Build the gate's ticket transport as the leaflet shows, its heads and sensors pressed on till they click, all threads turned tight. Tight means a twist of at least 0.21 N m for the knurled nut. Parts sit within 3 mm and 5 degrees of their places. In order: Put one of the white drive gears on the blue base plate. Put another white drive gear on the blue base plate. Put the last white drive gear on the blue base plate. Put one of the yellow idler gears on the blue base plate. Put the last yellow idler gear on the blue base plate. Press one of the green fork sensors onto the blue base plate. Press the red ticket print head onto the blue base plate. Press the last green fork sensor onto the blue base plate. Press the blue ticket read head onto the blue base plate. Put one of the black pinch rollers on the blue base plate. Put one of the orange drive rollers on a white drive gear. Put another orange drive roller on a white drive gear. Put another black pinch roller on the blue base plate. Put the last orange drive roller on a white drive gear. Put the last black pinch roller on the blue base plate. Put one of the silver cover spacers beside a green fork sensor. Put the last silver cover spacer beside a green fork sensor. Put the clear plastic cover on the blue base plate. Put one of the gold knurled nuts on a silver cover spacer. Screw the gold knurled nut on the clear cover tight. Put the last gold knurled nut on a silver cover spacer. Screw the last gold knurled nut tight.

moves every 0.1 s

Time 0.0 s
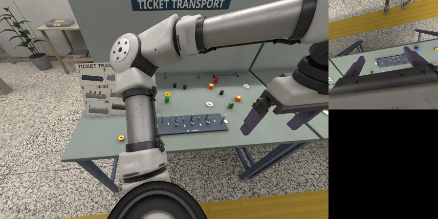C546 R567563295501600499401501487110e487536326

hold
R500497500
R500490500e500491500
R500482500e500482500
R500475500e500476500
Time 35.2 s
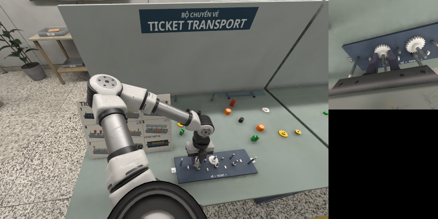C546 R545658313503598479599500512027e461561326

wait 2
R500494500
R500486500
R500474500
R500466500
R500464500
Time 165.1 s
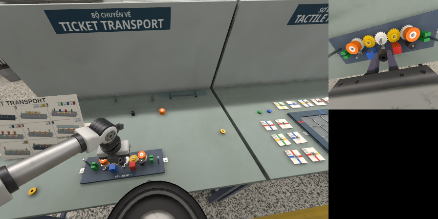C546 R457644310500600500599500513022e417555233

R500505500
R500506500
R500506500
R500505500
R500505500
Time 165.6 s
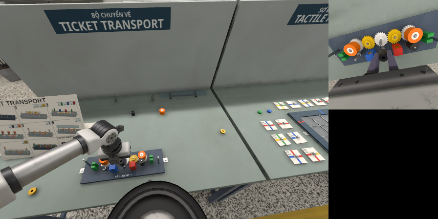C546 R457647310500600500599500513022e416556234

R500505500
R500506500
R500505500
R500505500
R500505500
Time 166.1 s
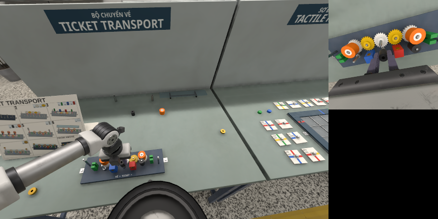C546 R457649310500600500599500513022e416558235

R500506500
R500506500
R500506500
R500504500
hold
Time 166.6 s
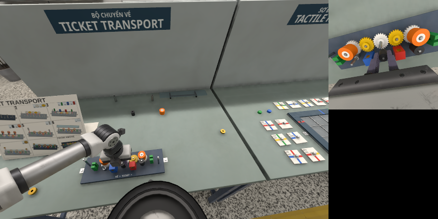C546 R457652310500600500599500513022e415560235

hold
R500500500500500500510
R500500500500500500509
hold
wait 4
R500493500
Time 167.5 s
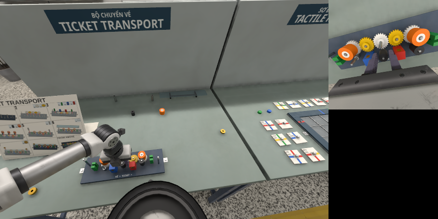C546 R457652310500600500599500513031e415560235

R500487501
R500482509
R500481520500500500519
R501486535
R504493546
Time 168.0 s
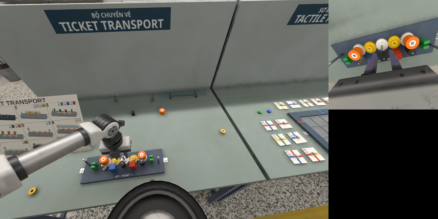C546 R457644317500600500599500513040e416556241

R512498555
R520500558
R527500559
R531500559
R533500558
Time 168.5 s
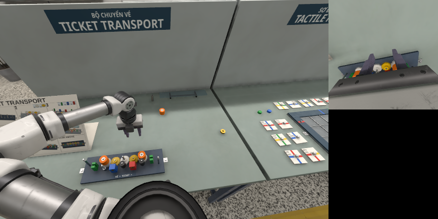C546 R468644346500600499599500513050e418560274

R535500557
R536499556
R536499556
R536500556
R537501556
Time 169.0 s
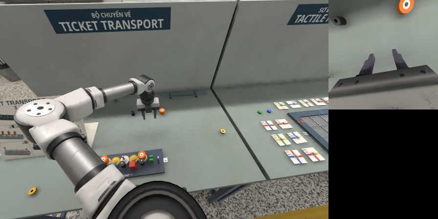C546 R487644375500600499599500513050e433564304

R535502553
R532504548
R525508539
R518512530
R509513517
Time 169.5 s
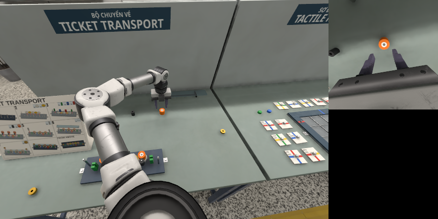C546 R502647396500600499599501513050e452570322

R504511507
R500506502
hold
hold
hold
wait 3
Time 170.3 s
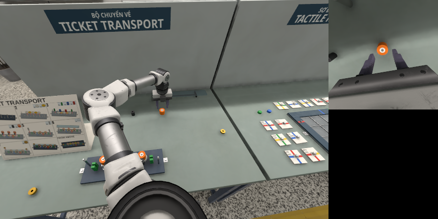C546 R503650398499600499599501513050e454572324

R499506501
R499512501501500499500
R499519501
R499522501
R500519501
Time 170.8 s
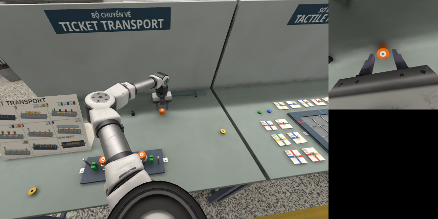C546 R503657399500600500599500513050e454576324

R500513500
R500505500
R500502500
hold
R500500500500500500460
R500500500500500500460
R500500500500500500460
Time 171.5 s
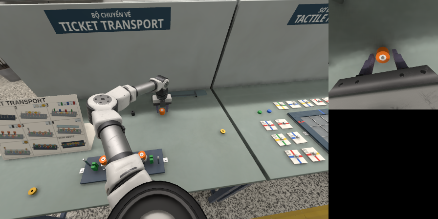C546 R503660399500600500599500513050e454578324

hold
hold
R500500500500500500462
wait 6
R499494500
R499486499
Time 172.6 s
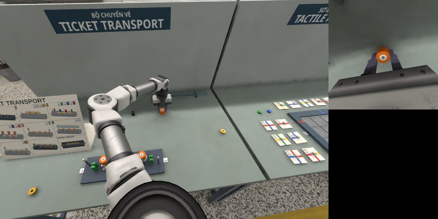C546 R503660399500600500599500513034e454577324

R497474495
R494465488
R486463475e475478480
R479466463499500500500e467478471
R473477452e461480462
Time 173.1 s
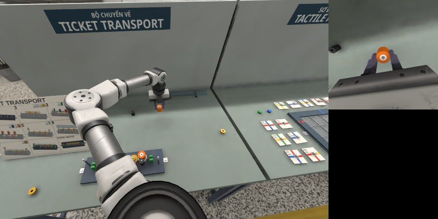C546 R497644390500600501599500513034e445567316

R471487447e461484458
R469495444e462488454
R469498443e465490451
R469500443e468492448
R469500443
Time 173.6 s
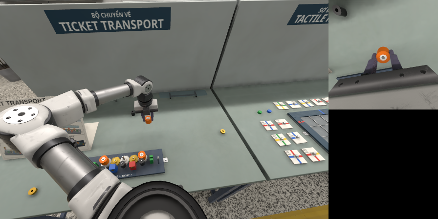C546 R482640362500600501599500513034e426561292

R469500443
R469500443
R469500444
R470500445
R472500450499500500500
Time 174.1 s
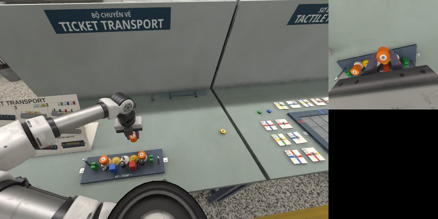C546 R466640334501600501599499513034e416557260

R475502455
R480504464
R486506473
R491506485
R496507493
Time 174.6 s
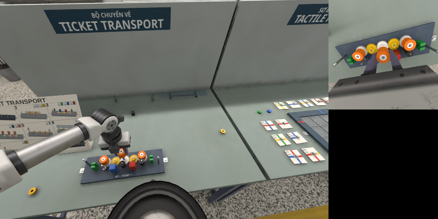C546 R456641318500600500599500513034e416556240

R499505498
hold
hold
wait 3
R500501500
R500502500
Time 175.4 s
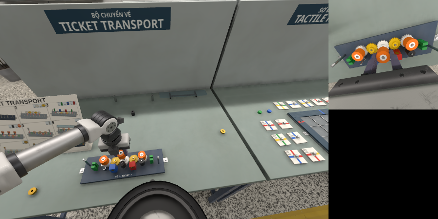C546 R456643317500600500599500513034e416556239

R500503500
R500504500
R500505500
R500506500
R500506500
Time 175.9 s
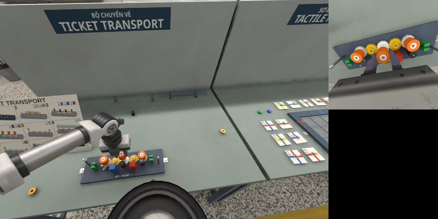C546 R456645317500600500599500513034e415557240

R500506500
R500505500
R500505500
R500505500
R500505500
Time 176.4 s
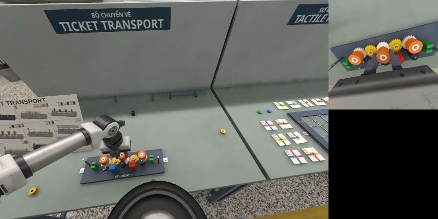C546 R456648317500600500599500513034e415559241

R500505500
R500505500
R500506500
R500506500
R500505500
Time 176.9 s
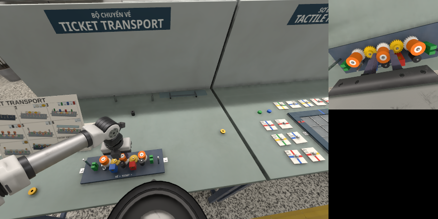C546 R456651317500600500599500513034e415561241

R500505500
R500504500
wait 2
R500501500500499500510
R500501500500500500509
R500501500500500500500
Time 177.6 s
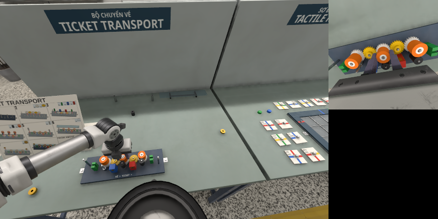C546 R456652317500600500599500513034e414562242

hold
hold
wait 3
R500494500
R500488501
R500481506
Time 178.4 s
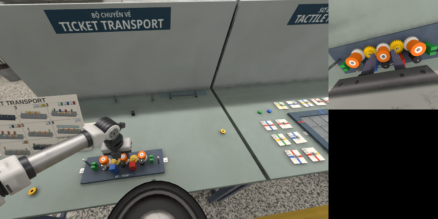C546 R456650317500600500599500513043e415560241

R499477514
R498478530
R498484545500500500495
R498491556e501506550
R498495561e503509552
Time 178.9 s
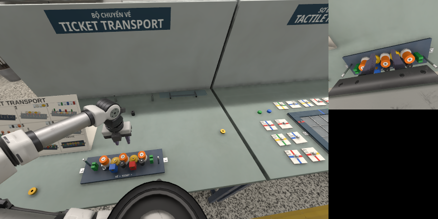C546 R456641334500600500599500513043e415558255

R498498562e507510554
R497499563e510510552
R497500562
R498500563
R497501563
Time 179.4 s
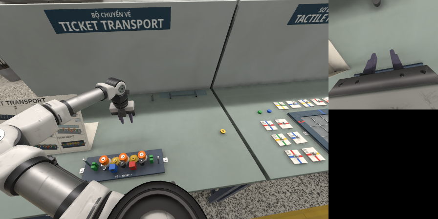C546 R455641366501600499599499513038e421563283

R497502562
R497506556
R498511549
R498517537
R498519525
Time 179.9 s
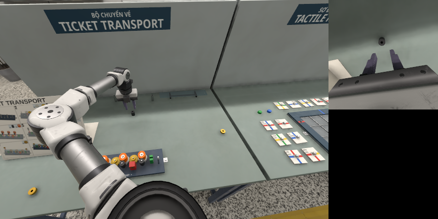C546 R454645392501600499599500513038e433570305

R498517512
R499512504
R499506501
R499502500501500500500
hold
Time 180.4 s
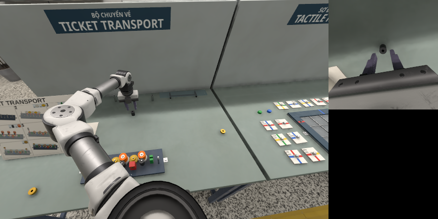C546 R454650395500600499599500513038e435574307

hold
hold
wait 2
R500505501
R500511501
R501519501
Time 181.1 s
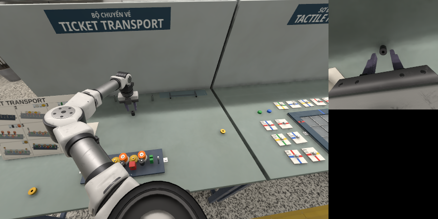C546 R454653395500600500599500513038e435575307

R501522501
R500519500
R499513500
hold
hold
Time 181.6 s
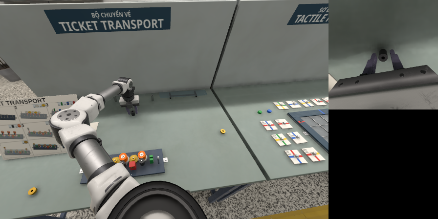C546 R454660395500600500599500513038e436579308

hold
R500500500500500500462
hold
hold
hold
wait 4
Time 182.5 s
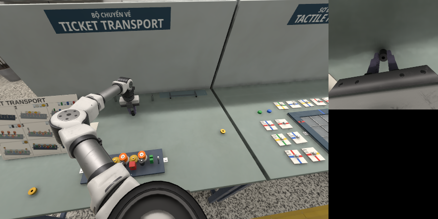C546 R454660395500600500599500513022e436579308

R500493500
R500485498
R499471492
R497462482
R493461466
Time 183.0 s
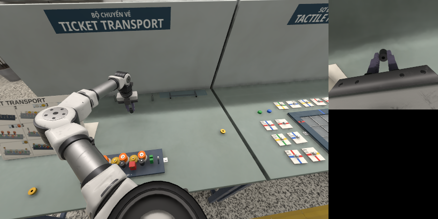C546 R453648391500600500599500513022e433573304

R490468451
R487480439499500500500
R487489434
R487497432
R487499432
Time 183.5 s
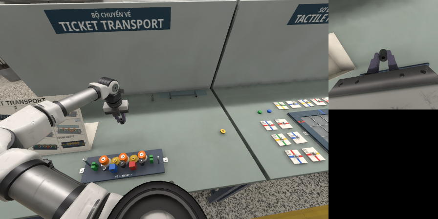C546 R447640360500600501599500513022e419562277

R487500432e485493436
R487499432
R487500432
R487500433
R488501437
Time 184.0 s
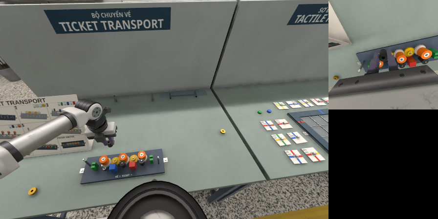C546 R439639326500600501599500513022e415557243

R489502443
R491504453
R493505464
R496507479
R498508490
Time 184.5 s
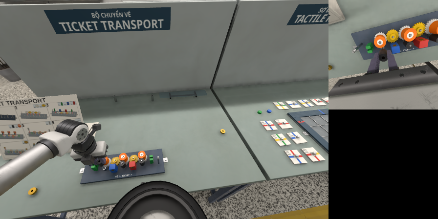C546 R436642307500600500599500513022e420556221

R499506497
hold
hold
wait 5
R499501500
R498503500
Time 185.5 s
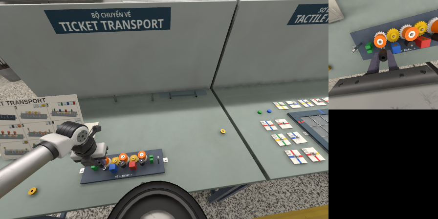C546 R435643306500600500599500513022e420557220

R498505500
R500506500
R500506500
R500505500
R500505500
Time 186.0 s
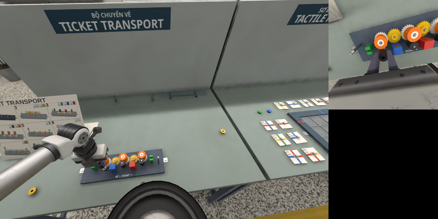C546 R435646306500600500599500513022e419558221

R500505500
R500506500
R500506500
R500506500
R500505501
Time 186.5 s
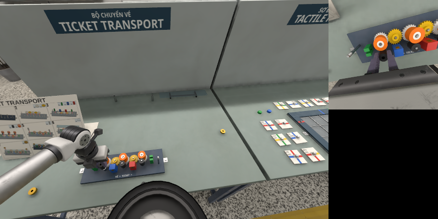C546 R435649306500600500599500513022e419560221

R500505500
R500505500
R500506500
R500506500
R500505500
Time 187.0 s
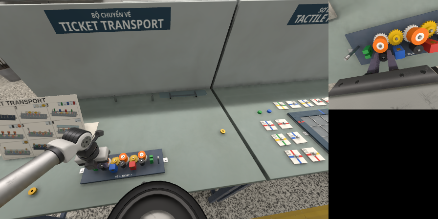C546 R435652307500600500599500513022e418561222

R500504500
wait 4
R500500500500500500510
R500500500500500500509
hold
hold
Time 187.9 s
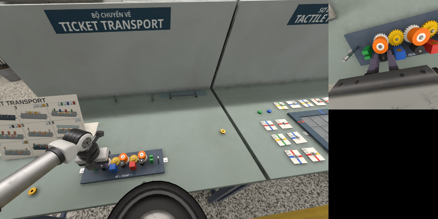C546 R435652307500600500599500513029e418562222

hold
hold
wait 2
R500494500
R501487501
R503479508500501500500
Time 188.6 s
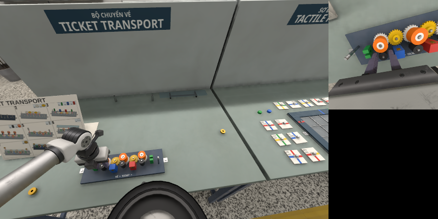C546 R435650307500600500599500513031e418560222

R507476518501502500500e498493512
R513479535502503501500
R519486549502504500500
R522492560503506500500
R524496563504507500500
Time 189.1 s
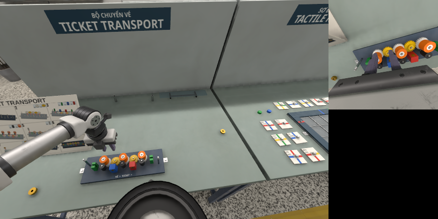C546 R443641326500600503600500507031e415559240

R524499564505508501500
R524499564505508500500
R524500564505508500500
R524500564505508500500
R525500564505509500500
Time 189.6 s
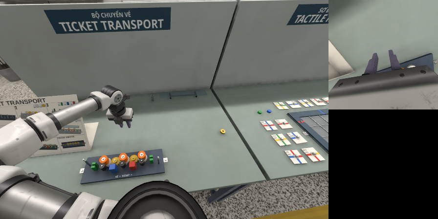C546 R455641358501599510600500493031e417563271

R525499564505509499500
R524499564505508499500
R523499564505508500500
R524500564505508500500
R524499564506508499500
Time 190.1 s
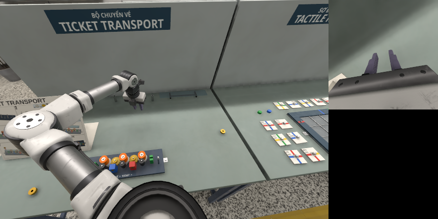C546 R469641391504598517598500478031e428569298

R524499564506508499500
R524499564505508499500
R523500561505508499500
R520502555505507499500
R515504544504505499500
